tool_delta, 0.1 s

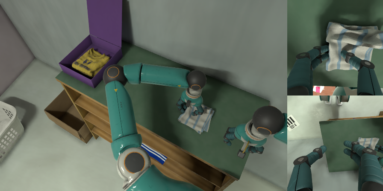R 288 758 285, 1 99 10, -84 -4 54, 44, tips 0 -31 146, 12 30 147, -12 30 147. L 154 891 499, 0 100 1, 84 1 -54, 29, tips 0 23 144, 12 -23 146, -12 -23 146. Base. Camera 1758, -5 83 55, 100 6 0

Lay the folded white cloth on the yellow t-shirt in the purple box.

R500500500500500500501t500500500i500500500m500500500 L500502501499500500471t500477491i500518494m500518494 B500500500
